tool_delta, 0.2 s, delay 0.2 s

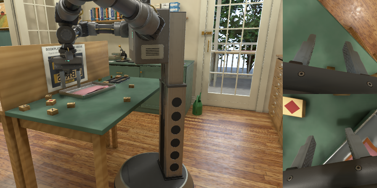R -498 287 1222, -22 97 -9, -39 0 92, 55. L -304 201 841, 0 100 0, -99 0 -16, 51. Base. Camera 384, 0 28 96, 100 1 0

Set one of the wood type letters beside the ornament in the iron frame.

R508505507499501503500 L500500500 B500500500
